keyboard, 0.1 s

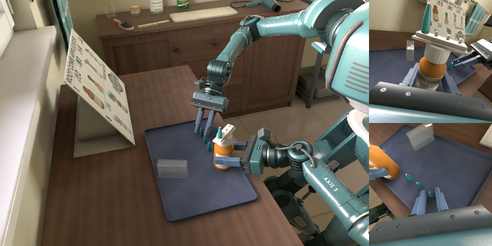R 31 613 781, -30 74 -60, -90 0 45, 23. L 82 586 641, -90 25 36, 37 0 93, 52. Base. Camera 637, -3 59 80, 100 4 0

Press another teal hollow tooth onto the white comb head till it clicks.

R> x23 L> x5
